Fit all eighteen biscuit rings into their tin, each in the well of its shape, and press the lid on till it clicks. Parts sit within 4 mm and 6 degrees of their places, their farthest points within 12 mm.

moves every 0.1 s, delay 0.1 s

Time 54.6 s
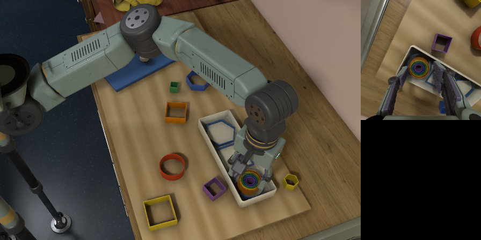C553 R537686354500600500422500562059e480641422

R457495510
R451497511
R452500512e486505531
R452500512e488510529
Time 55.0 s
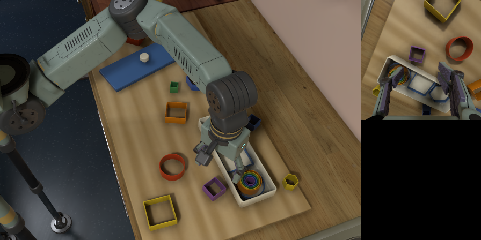C553 R518685359501600500422501562079e473639436

R452500512
R457501510
R465503508
R477505505
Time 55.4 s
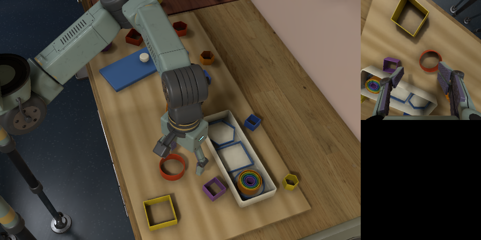C553 R501685363501600500422501562079e468640444

R488506503
R495505501
R499504500
R500503500
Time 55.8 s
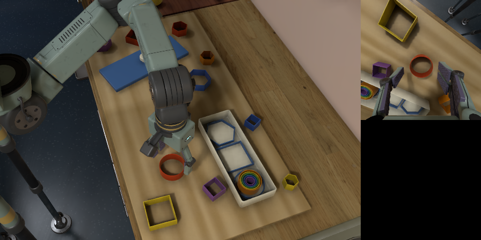C553 R496687364500600500422500562079e465640448

hold
hold
hold
R501504501
R501508503
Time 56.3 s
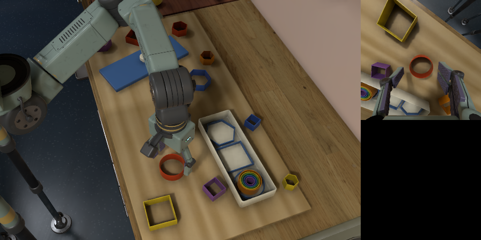C553 R496688364500600500422500562079e465641448

R501510502
R501510501500500500494
R500508500
R500504500
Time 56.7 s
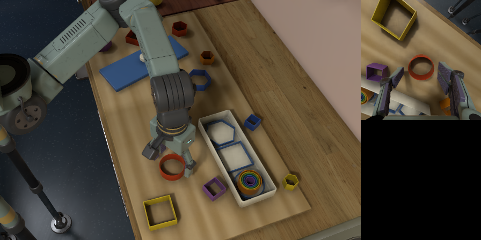C553 R497692364500600500422500562079e466642449

R500502500
R500501500500500500485
hold
hold
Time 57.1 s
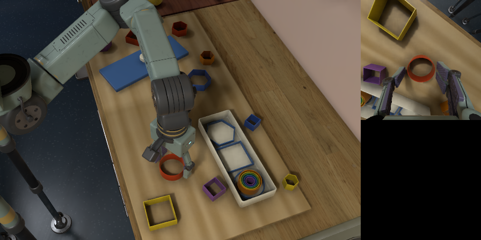C553 R496693364500600500422500562070e466643449

hold
hold
hold
R500489500
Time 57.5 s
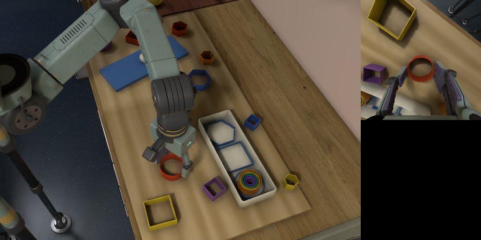C553 R496693364500600500422500562061e466643449

R501478500
R507474498
R517475496500499500500
R532482492
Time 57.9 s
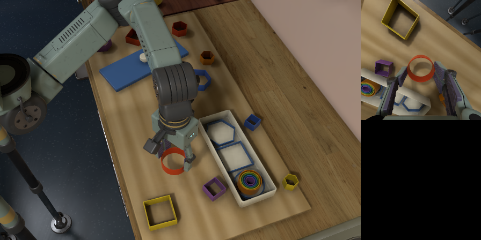C553 R499684364500600500422500562061e465640447

R545491489500499500500
R552498487500499499500
R553501487500498499500
R552502487
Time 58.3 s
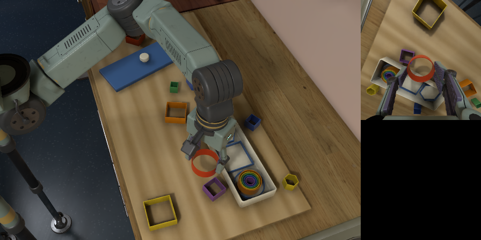C553 R521680359498600500420499560061e475640433

R550502488500499498500
R542504490500499498500
R532505493500498498500
R520506496
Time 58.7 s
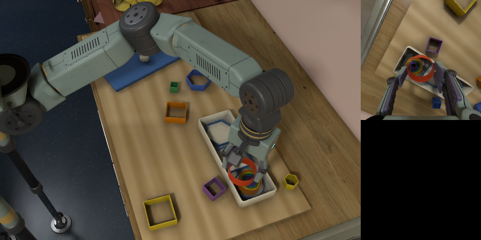C553 R538681354499600500419499559061e480641423

R510506498
R503505499
R501503499
R500503500
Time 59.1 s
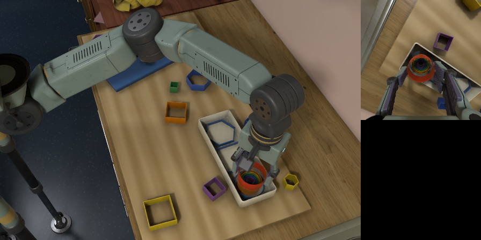C553 R541683354500600500419500558061e482643419

hold
R500501500
R500501500
hold
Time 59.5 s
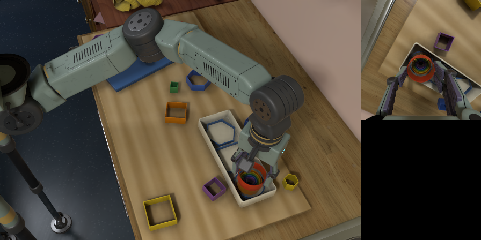C553 R542684354500600500419501558061e482643419

R500500500
hold
R500501500
R500503501
R500507501
R499510500
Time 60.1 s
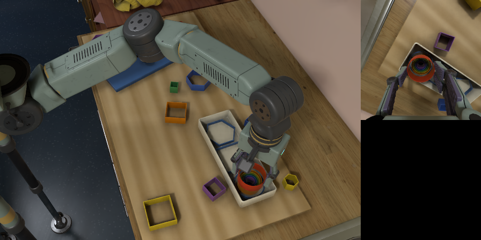C553 R542685354500600500419501558061e482644420

R499513500
R500514500
R500511500
R500507500500500500510
